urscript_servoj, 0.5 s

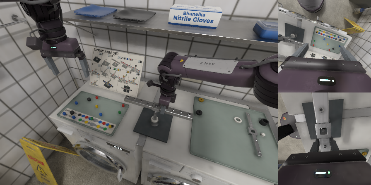R joints 104 10 -120 69 -69 22 -106, 579 -67 157, 0 0 -100, 97 -25 0, 34. L joints -29 146 37 88 -84 46 123, 505 309 409, 0 0 -100, 0 100 0, 110. Torso joints 813. Base. Camera 144 15 678, 72 8 -69, 11 -99 0
servoj([1.8139, 0.1736, -2.0884, 1.2086, -1.1961, 0.3867, -1.8462]) # right
rq_move(177) # right
servoj([-0.5074, 2.5419, 0.6509, 1.5372, -1.4705, 0.8043, 2.1461]) # left
rq_move(0) # left
set_torso([0.813])
set_base([0.000, 0.000, 0.0000])

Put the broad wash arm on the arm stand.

servoj([1.7704, 0.1713, -2.1001, 1.1977, -1.1595, 0.3565, -1.8431]) # right
rq_move(255) # right
servoj([-0.5065, 2.5409, 0.6512, 1.5389, -1.4706, 0.8037, 2.1469]) # left
set_base([0.000, 0.000, 0.0002])
